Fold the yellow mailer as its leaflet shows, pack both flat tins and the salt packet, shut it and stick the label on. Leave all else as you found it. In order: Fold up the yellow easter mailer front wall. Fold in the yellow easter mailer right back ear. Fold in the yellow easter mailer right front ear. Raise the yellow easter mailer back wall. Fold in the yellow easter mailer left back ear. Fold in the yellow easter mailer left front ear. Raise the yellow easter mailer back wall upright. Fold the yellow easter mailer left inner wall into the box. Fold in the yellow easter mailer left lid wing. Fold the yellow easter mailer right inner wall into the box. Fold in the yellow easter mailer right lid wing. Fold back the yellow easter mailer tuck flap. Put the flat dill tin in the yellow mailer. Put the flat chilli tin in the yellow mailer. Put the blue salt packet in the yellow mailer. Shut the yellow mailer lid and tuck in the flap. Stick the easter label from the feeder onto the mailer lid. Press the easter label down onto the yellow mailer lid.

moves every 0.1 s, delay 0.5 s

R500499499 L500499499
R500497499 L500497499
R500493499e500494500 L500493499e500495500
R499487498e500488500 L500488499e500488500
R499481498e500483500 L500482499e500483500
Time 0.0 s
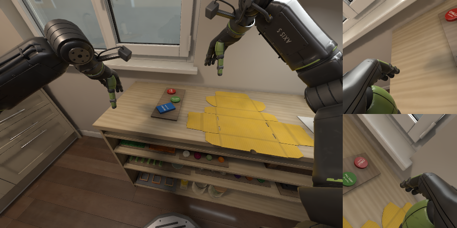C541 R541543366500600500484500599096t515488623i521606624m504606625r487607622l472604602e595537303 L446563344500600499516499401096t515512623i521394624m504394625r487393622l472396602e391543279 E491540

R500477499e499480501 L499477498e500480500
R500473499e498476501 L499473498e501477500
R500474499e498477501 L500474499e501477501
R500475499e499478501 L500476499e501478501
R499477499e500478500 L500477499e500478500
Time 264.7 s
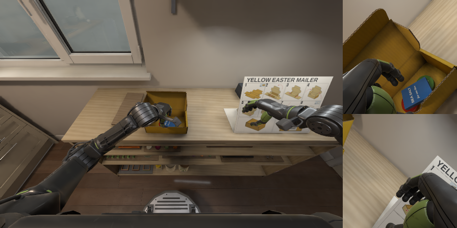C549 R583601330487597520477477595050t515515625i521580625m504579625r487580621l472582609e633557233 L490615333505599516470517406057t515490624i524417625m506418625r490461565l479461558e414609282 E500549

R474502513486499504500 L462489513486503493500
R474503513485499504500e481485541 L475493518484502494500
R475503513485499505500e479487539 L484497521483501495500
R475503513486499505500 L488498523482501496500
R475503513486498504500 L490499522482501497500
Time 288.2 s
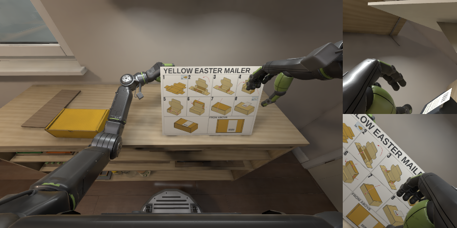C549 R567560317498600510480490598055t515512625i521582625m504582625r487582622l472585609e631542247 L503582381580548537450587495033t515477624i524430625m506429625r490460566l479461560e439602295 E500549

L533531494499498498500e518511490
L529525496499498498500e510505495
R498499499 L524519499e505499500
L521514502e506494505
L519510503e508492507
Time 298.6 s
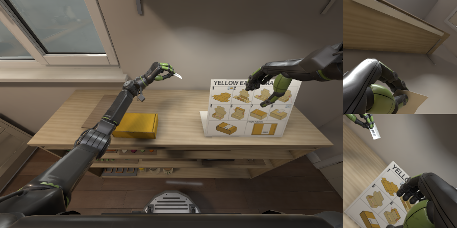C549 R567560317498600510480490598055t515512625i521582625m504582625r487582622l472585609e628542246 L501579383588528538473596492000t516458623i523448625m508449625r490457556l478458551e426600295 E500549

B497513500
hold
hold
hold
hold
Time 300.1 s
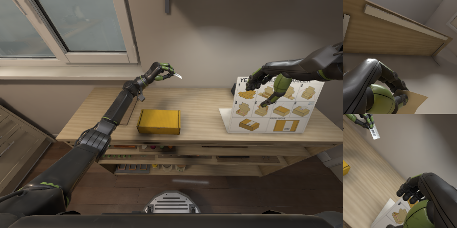C549 R567560317498600510480490598055t515512625i521582625m504582625r487582622l472585609e631542247 L501579383588528538473596492000t516458623i523448625m507449625r490457556l478458551e429600295 E500549

R464536514503491501500t500486494m500514494r500514495 L484510472485497490500
R465536514503491501500t500494497r500507497 L485511472485498489500
R466536514503491501500l499504497 L486512472484498489500
R466536515503492502500e486502532 L486513472484498490500e488518464
R465536515503492502500 L485515472485498490500
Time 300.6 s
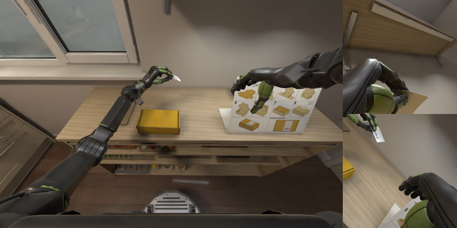C549 R557570321496599511472488595096t515488622i521607623m504607624r487606620l473602604e629541254 L497582375590526536482596476000t515458624i523448625m507449625r490457556l478458551e423610284 E500549

R465535515504491501500l500501499 L485518472485498490500
R465536515504491501500 L485520472485498490500
R466536515503491501500 L485521472485498490500e495512460
R473529512502493501500 L489516478487498492500
R486514506502497501500 L495507488
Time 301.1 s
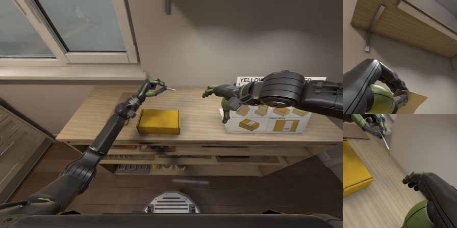C549 R539590330492599515457483589096t515479618i521615619m503616619r488616616l472612597e622542271 L489588361592519534502586449000t515458624i523448625m507449625r490457556l478458551e415620265 E500549

L499501496499500499500
hold
R501499499
hold
hold
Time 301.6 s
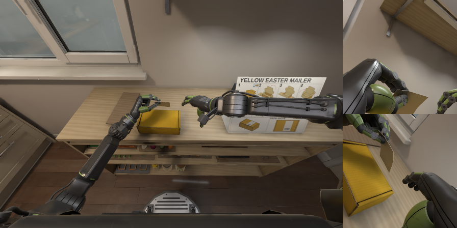C549 R523607336488598517445479581096t515479618i521615619m503616619r488616616l472613596e614549284 L483598348593512534517569430000t515458624i523448625m507449625r490457556l478458551e412625249 E500549

R499499500 L500499499
hold
hold
hold
L500506499
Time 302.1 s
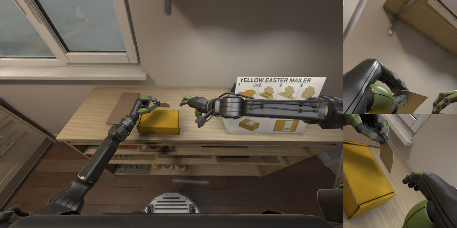C549 R522608337487597519445477580096t515479618i521615619m503616619r488616616l472613596e613550285 L483598348593512534517568429000t515458624i523448625m507449625r490457556l478458551e411625248 E500549

L500513499500499500500
L499514498499499500500
L499510497
L499507497498500500500
R498499499 L500506496497500500500
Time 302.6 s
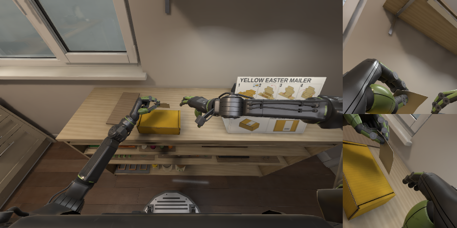C549 R522608337487597519445478581096t515479618i521615619m503616619r488616616l472613596e613550285 L483599348593512534517568429000t515458624i523448625m507449625r490457556l478458551e412625248 E500549

R491501499 L500506493496500500500
R484504498 L500506491494500500500
R480506497500499500500e485503515 L499507491494500500500
R479506498e485502515 L499508492495500500500
R480506498 L499509493495500500500t499484493i499509496
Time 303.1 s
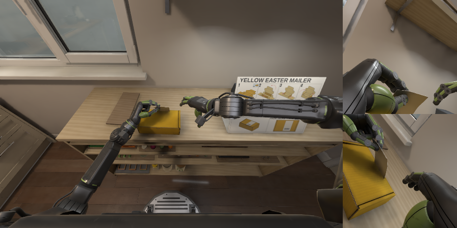C549 R522608337487597519445478581096t515479618i521615619m503616619r488616616l472613596e613550285 L483605347593513535518567428000t515458624i523448625m507449625r490457556l478458551e415627245 E500549

R480506497 L500509494496500501500
R480505497 L500508494497500500500
R482505498 L500508495497500500500i498507497
R489503498 L500505497
hold
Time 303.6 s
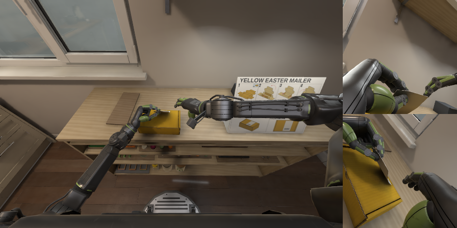C549 R514610337487597518444477580096t515479618i521615619m503616619r488616616l472613596e607552291 L483609343593516533518560422000t515458624i523448625m507449625r490457556l478458551e411626242 E500549

hold
hold
R500499499
R498500499
R491505501
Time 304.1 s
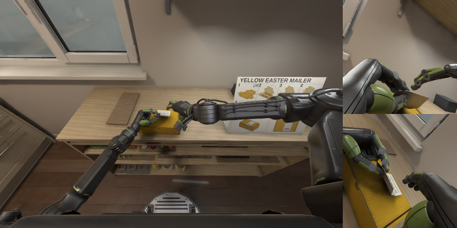C549 R505614336487597518445478580096t515479618i521615619m503616619r488616616l472613596e600555297 L483614341593518532518555418000t515458624i524448625m507449625r490457556l478458551e409625239 E500549

R485510503 L500500500
R483514504 L500501500
R485515504 L500501500
R492516503e490509505 L500501500
R498516501
